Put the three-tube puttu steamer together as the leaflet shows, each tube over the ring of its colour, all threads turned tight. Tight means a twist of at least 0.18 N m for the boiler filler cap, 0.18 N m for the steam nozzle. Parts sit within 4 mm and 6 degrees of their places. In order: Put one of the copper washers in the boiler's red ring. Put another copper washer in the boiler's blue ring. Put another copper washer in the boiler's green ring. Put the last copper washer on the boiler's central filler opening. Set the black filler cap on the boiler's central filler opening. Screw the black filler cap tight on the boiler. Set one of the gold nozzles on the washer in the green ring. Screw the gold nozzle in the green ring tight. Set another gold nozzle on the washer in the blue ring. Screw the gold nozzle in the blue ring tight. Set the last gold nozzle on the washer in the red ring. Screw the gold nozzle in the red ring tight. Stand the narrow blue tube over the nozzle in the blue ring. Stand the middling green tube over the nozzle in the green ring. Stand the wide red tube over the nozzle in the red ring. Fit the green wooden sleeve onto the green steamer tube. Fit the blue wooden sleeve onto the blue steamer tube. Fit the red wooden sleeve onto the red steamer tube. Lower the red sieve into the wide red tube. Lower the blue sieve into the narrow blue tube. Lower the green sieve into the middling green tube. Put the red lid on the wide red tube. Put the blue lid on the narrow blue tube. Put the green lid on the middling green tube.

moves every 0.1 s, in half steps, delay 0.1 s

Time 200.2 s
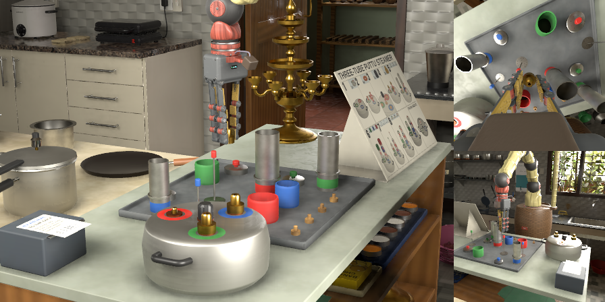C516 R493598661500600501572500570029e577475627

R476480400499482502500
R474486399497482501500
R474492399498484499500
R474494399498486499500
R475498397499488502500
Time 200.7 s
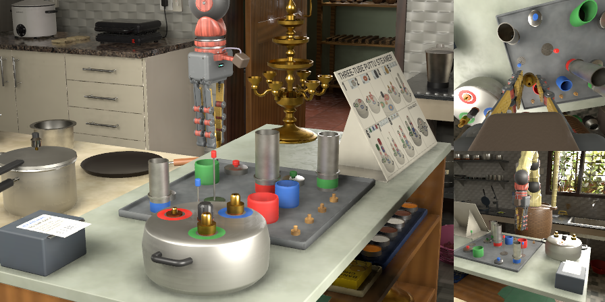C516 R486594634500600501559499581029e575473614

R475498397499488502500
R475500397499488502500
R474502399497488501500
R473504401497486501500
R474504399500484500500
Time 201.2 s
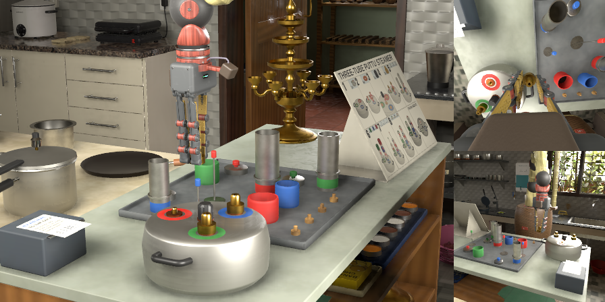C516 R478595606500600501549499587029e570475601

R476510400500482500500
R477514403499478502500
R481518420497476501500
R486520442497476501500
R495520472497482501500
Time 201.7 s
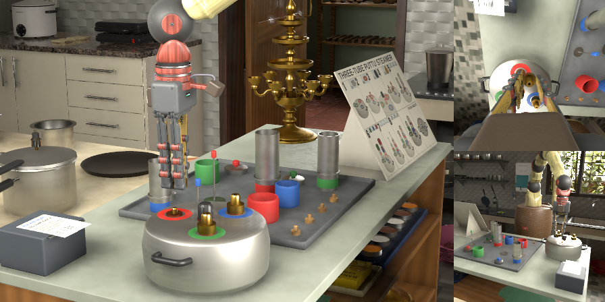C516 R471599580500600501532499595029e565482588

R500514491499488502500
R504506500
R504502502
hold
hold
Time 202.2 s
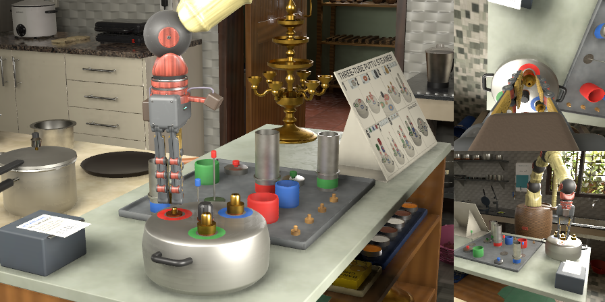C516 R470604576500600500523500597029e563485586

hold
hold
hold
R504496500
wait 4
R504496502
R503500499
R503504499
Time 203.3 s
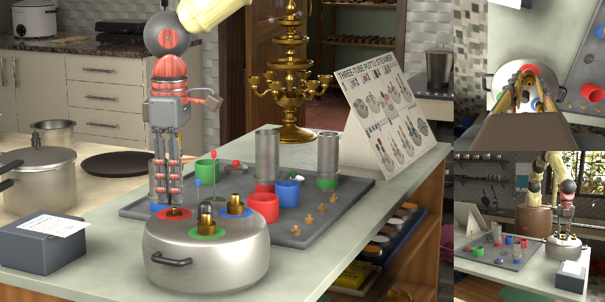C516 R470604576500600500523500597029e563485586

R503506499
R504506502
R504506502
R504506502
R504506500
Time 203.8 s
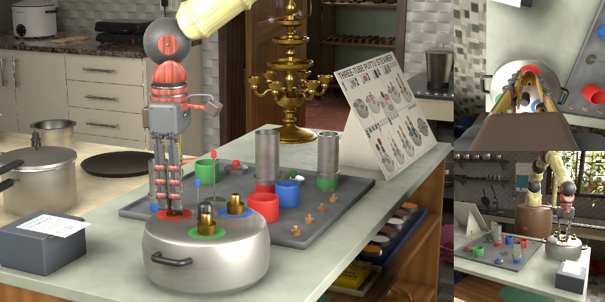C516 R470607575500600500523500597029e562487586

R504504500
hold
hold
R504500500500544500500
R504502500500588500500
R504502500500606500500
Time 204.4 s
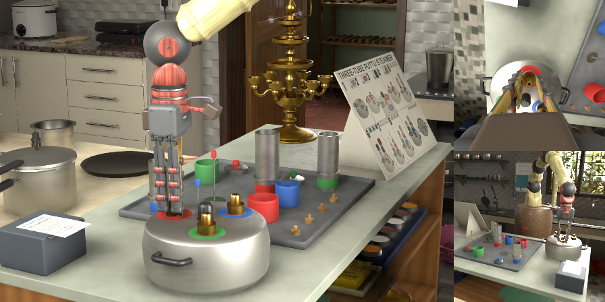C516 R470608575500600500534500594029e561488586

R504502500500608500500
R503502499500610500500
R503502499502610501500
R503502499502610501500
R503502499502608501500
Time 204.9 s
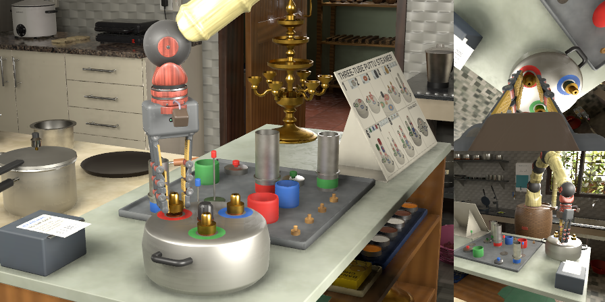C516 R470608576500600500597500523029e561488586

R503502499502608501500
R503502499502610501500
R503502499501610503500
R501502498501606503500
R501502498501586503500
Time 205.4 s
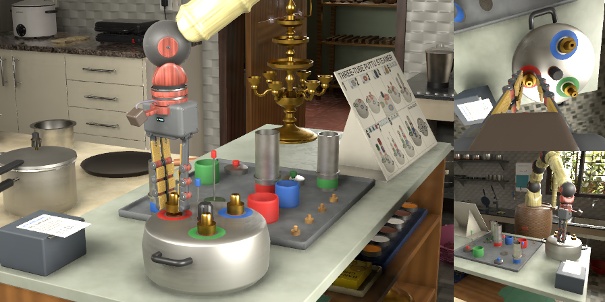C516 R470608575501600500572499431029e561488586

R500502500502562501510
R500502500502536501509
hold
hold
hold
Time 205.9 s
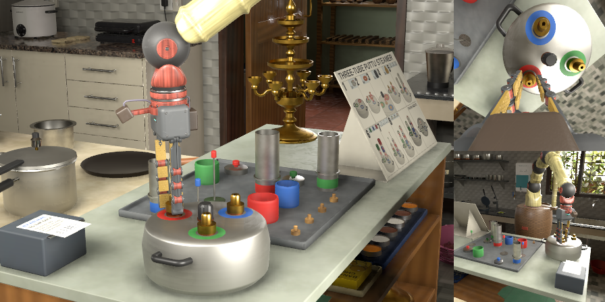C516 R470609575501600500531499405036e561489586

hold
hold
hold
hold
hold
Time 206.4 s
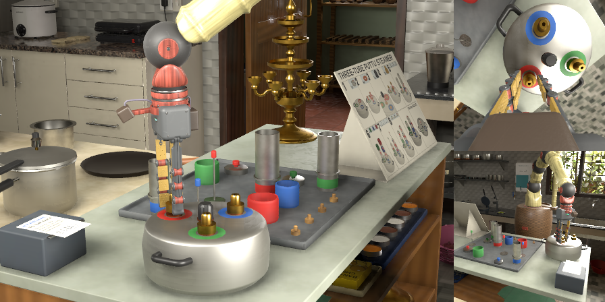C516 R470609575500600500531500405038e561488586

hold
R504494500500454500500
R504494500500410500500
R504496502497392501500
R504496502497390501500
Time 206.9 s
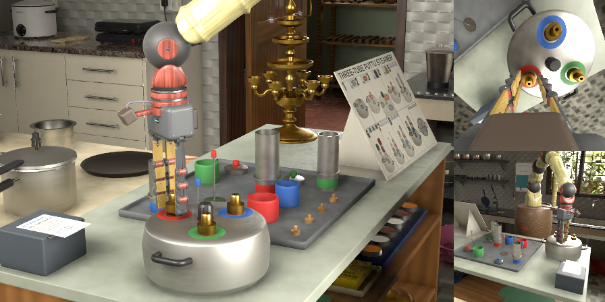C516 R470609575500600500560500420038e561488586

R504496502500390500500
R504496500500390500500
R504498500498390499500
R504496502498392499500
R501496503500392500500
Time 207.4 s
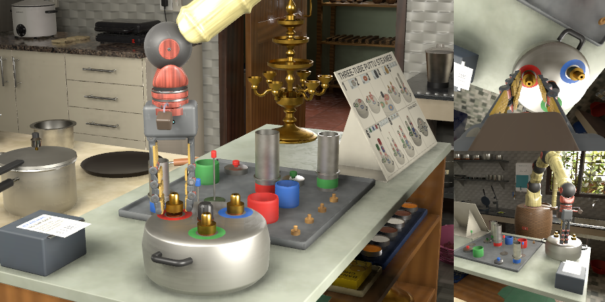C516 R470609575500600500600500509038e561488586

R502496501500390500500
R504496500498390499500
R504496502498390499500
R504496502500390500500
R502496501499390502500
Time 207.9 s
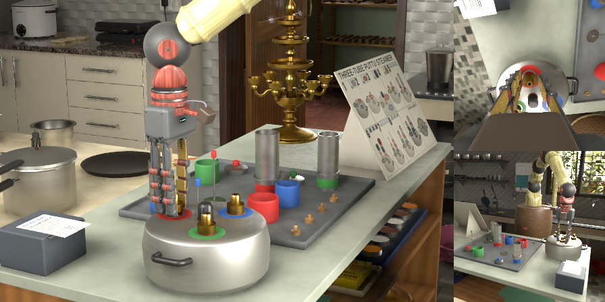C516 R470609575500600500545500589038e561488586

R503494499498390499500
R504494502498392499500
R504496502500392500500
R504496502500390500500
R503496499498390499500
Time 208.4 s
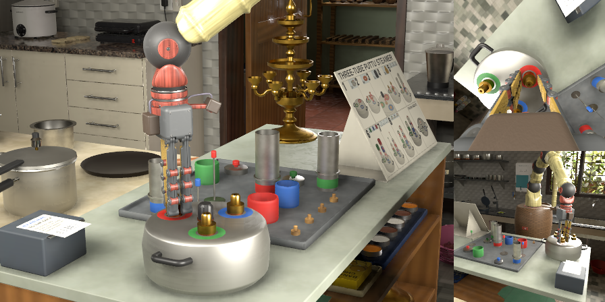C516 R470609575500600500448500586038e561488586

R503496499498390499500
R504496502497390501500
R504496502499390502500
R504496502499392502500
R503496499500390500500
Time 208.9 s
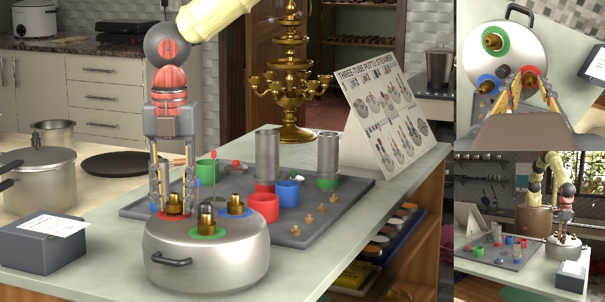C516 R470609575500600500400500501038e561488586

R502496501500390500500
R504496502498390499500
R504496502498390499500
R504496500500394500500
R504496500500414500500
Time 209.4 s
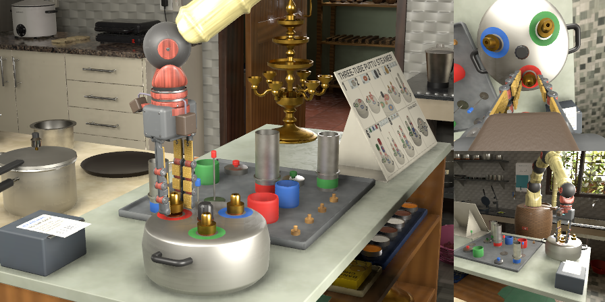C516 R470609575500600500447500415038e561488586

R504496500498438499500
R502496501497466501500
hold
hold
R504494502500500500486
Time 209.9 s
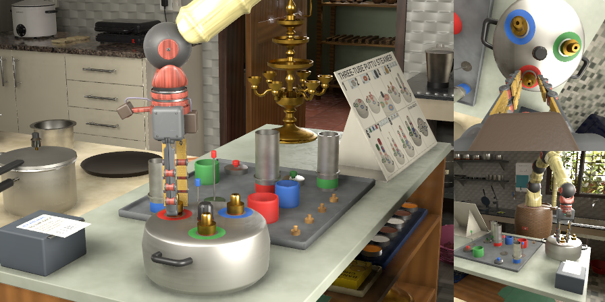C516 R470609575500600500493500400038e561488586

hold
hold
hold
hold
hold
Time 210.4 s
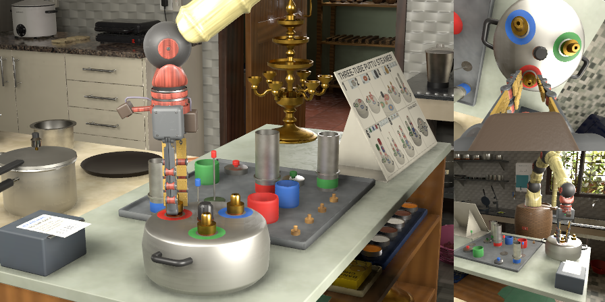C516 R470609575500600500493500400031e561488586

hold
hold
hold
hold
R504496500502546501500
R504496500502592501500
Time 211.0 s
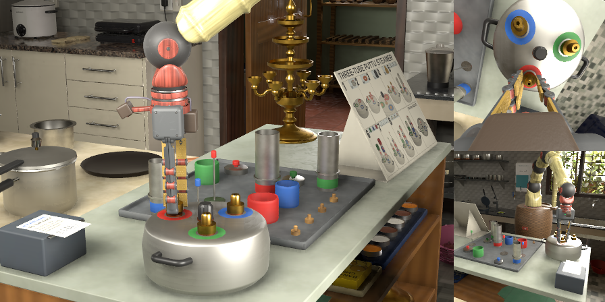C516 R470609575500600500493500400030e561488586

R504496500502610501500
R504496500503610499500
R504496500503610499500
R504496500501610498500
R504496500501610498500
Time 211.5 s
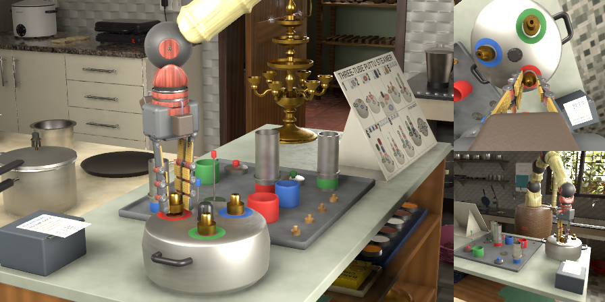C516 R470609575499600500415499447030e562487586

R504496500501610498500
R503496499501610498500
R503496499501610498500
R503496499501610498500
R503496499500610500500
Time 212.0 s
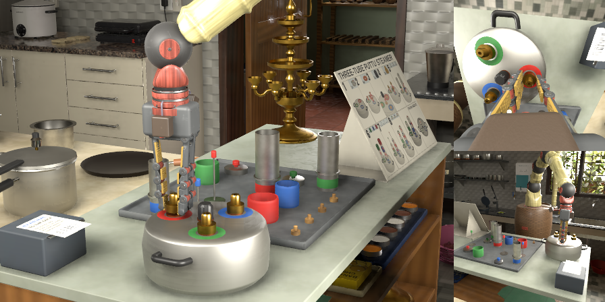C516 R470609575500600500410500544030e561488586

R503496499500610500500
R503496499500610500500
R503496499500610500500
R503496499501610503500
R503496499501610503500
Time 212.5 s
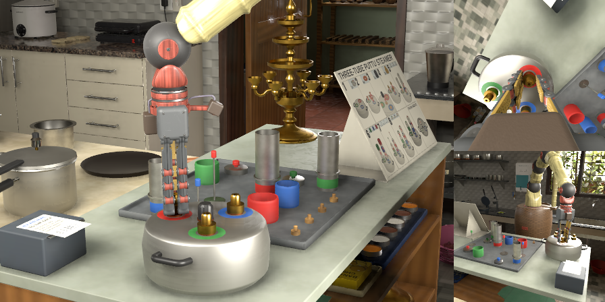C516 R470609575500600500490500600030e561488586

R503496499500610500500
R503496499500610500500
R502496501502610501500
R502496501502610501500
R502496501502610501500
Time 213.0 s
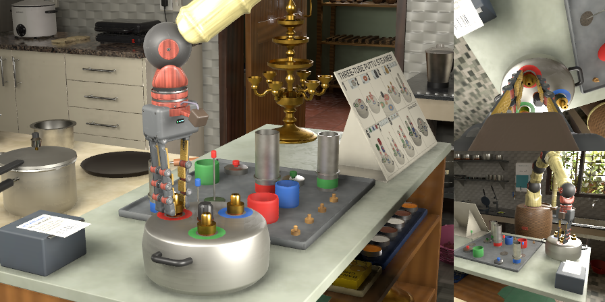C516 R470609575500600500579500561030e561488586

R502496501502610501500
R502496501502610501500
R502496501501610503500
R502496501501610503500
R502496501502610501500
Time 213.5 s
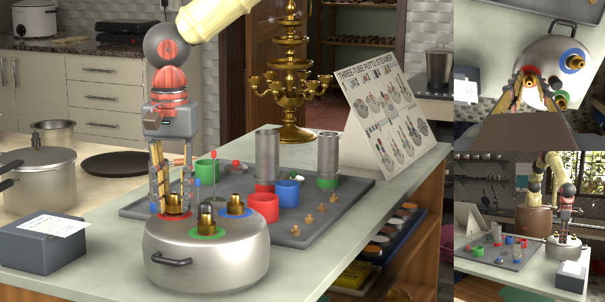C516 R470609575500600500593500464030e561488586

R504496502502606501500
R504496502502588501500
R504496502502564501510
R504496500502534501509
hold
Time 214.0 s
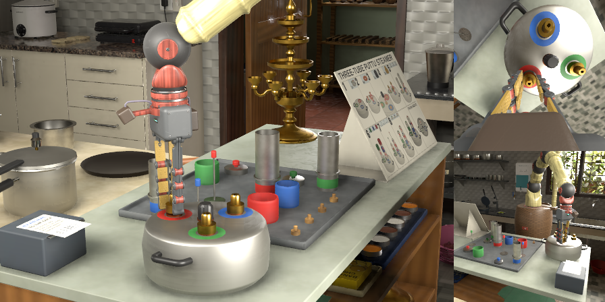C516 R470609575500600499535499406030e561488587

hold
R504496502502500501500
R502496501502500501500
hold
hold
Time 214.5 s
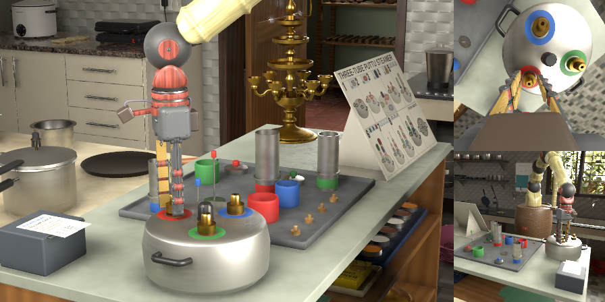C516 R470609575500600500530500405039e561488586

hold
R504496502500454500500
R504496502500410500500
R504496500498392499500
R504496500498390499500
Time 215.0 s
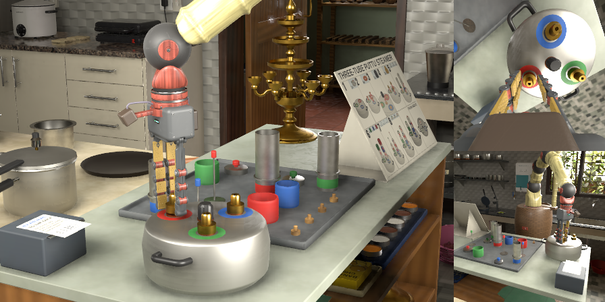C516 R470609575500600500559500419039e561488586

R504496502498390499500
R504496502500390500500
R502496501499390502500
R502494501498390499500
R504494502498390499500
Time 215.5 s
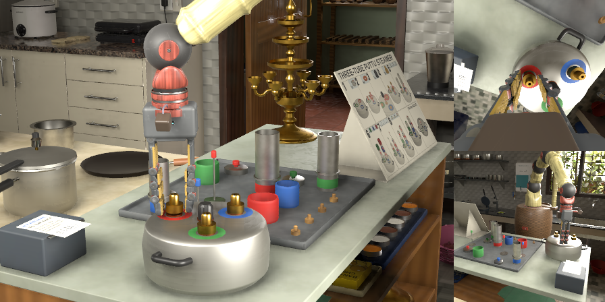C516 R470609575500600500600500508039e561488586

R504496502498390499500
R504496500500390500500
R503496499500390500500
R503496499498390499500
R504496502498390499500
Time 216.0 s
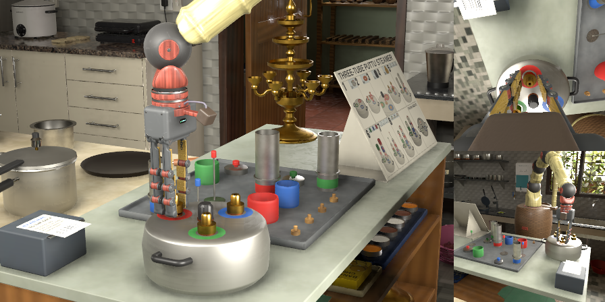C516 R470609575500600500546500589039e561488586

R503496503500390500500
R504496502500390500500
R504496500498390499500
R504496500498390499500
R502496501499392502500
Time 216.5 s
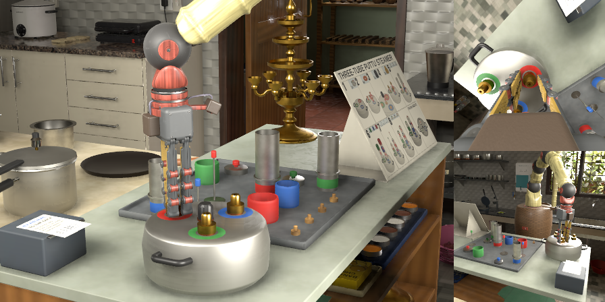C516 R470609575500600500448500586039e561488586

R502496501499392502500
R504496502498390499500
R504496502498390499500
R502496501500390500500
R503496499500390500500
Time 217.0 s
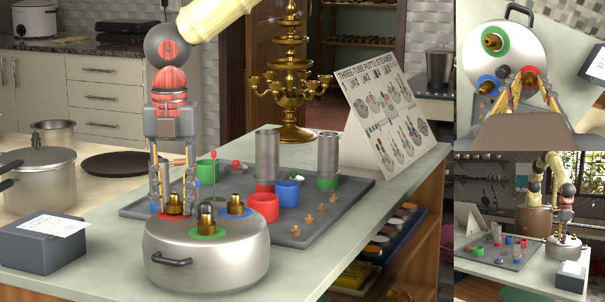C516 R470609575500600500400500501039e561488586

R504496500500390500500
R504496502498390499500
R504494502498390499500
R504494502497394501500
R504496500499412502500
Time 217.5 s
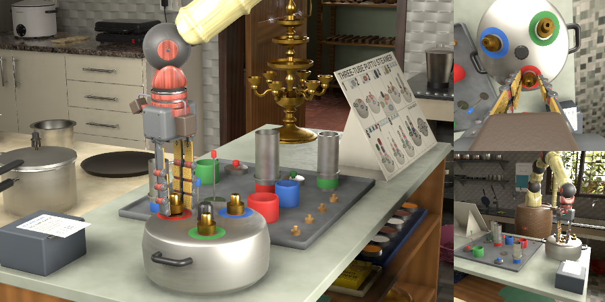C516 R470609575500600500447500415039e561488586

R504496500500436500500
R503496499500466500500
hold
hold
R504496502500500500486
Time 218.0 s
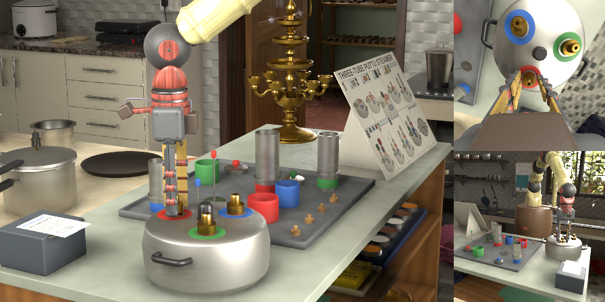C516 R470609575500600500493500400039e561488586

hold
hold
hold
hold
hold
hold
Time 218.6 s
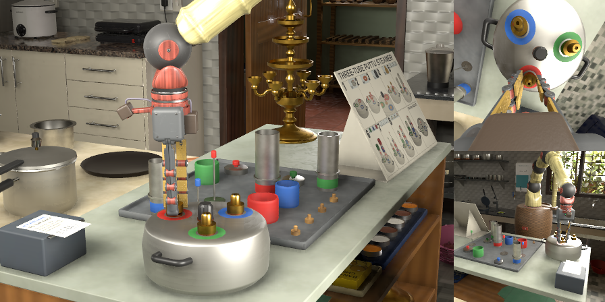C516 R470609575500600500493500400030e561488586

hold
hold
hold
R504496502500546500500
R504496502500592500500
R504496502502608501500
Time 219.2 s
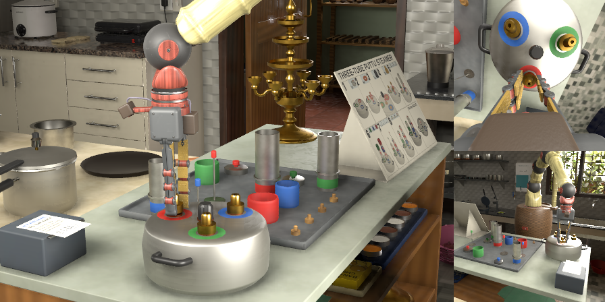C516 R470609575500600500471500404030e561488586

R504496502502608501500
R504496502502610501500
R504496502502610501500
R504496502502610501500
R504496502502610501500
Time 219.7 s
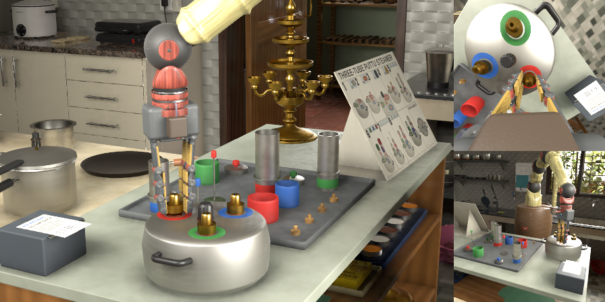C516 R470609575500600500404500474030e561488586

R504496500500610500500
R504496500500610500500
R504496500502610501500
R504496500502610501500
R503496499502610501500
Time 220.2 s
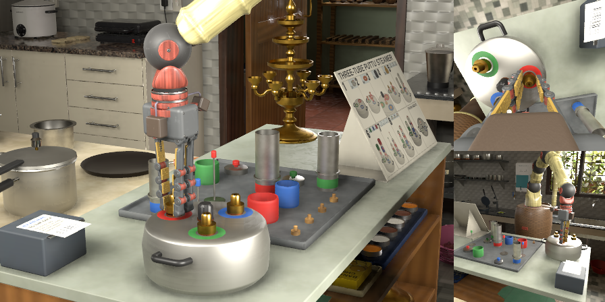C516 R470609575500600500427500568030e561488586

R503496499502610501500
R503496499502610501500
R503496499502610501500
R503496499502610501500
R503496499502610501500
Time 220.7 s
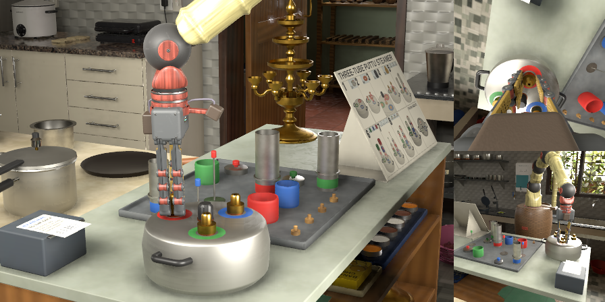C516 R470609575500600500520500598030e561488586

R503496499502610501500
R503496499502610501500
R503496499502610501500
R503496499502610501500
R502496501502610501500
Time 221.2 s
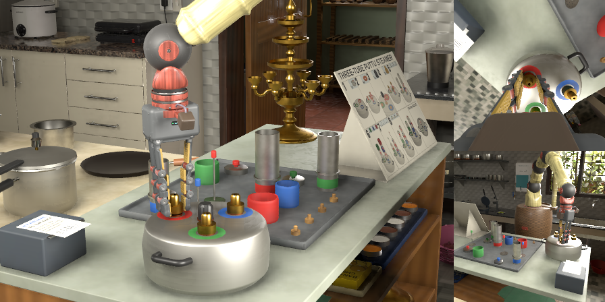C516 R470609575500600500594500534030e561488586

R502496501499610502500
R502496501501610503500
R502496501502610501500
R502496501501608503500
R502496501501606503500
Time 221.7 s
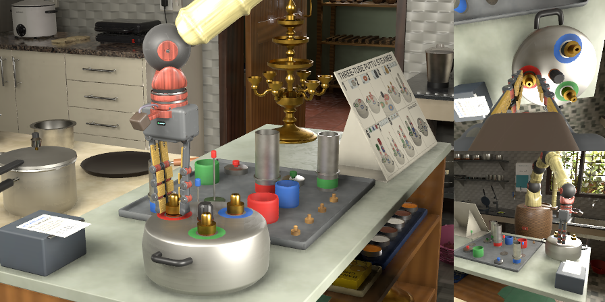C516 R470609575501600500579500438030e561488586

R502496501501588503500
R502496501502564501510
R502496501502534501509
hold
hold
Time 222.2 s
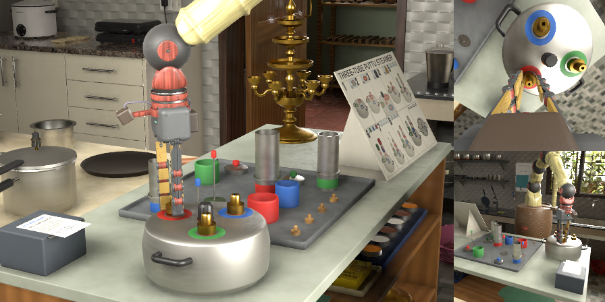C516 R470610575501600500531500405030e561488586

hold
hold
hold
hold
hold
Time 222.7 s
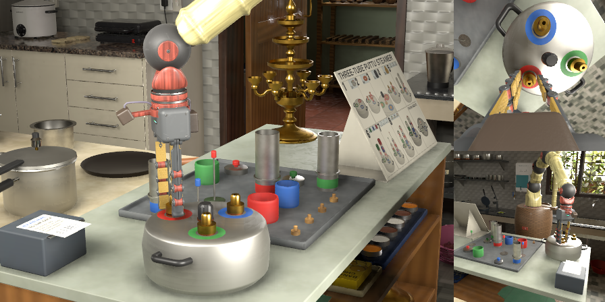C516 R470609575500600500531500405039e561488586

R504496502500456500500
R504496502498410499500
R504496500498392499500
R502496501497390501500
R502494501499390502500
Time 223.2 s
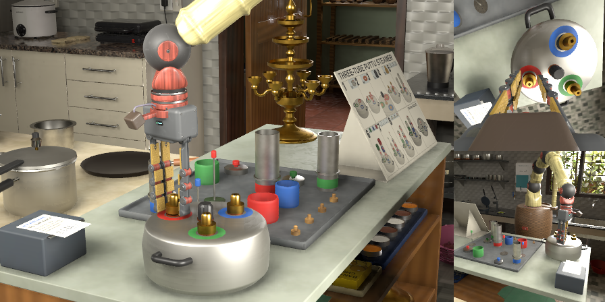C516 R470610575500600500581500441039e561488586

R504494502500390500500
R504496500500390500500
R504498500498390499500
R504496502498390499500
R504496502500390500500
